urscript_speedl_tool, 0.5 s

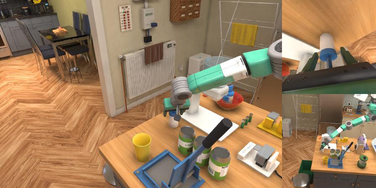R 128 568 756, -5 88 47, -99 0 -10, 73. Base. Camera 640, -3 51 86, 100 5 0

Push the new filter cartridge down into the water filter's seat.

speedl(in_tool([-0.001, 0.000, 0.001, 0.00, 0.00, 0.00]), a=5)
rq_move(203)
set_base([0.000, 0.000, 0.000])
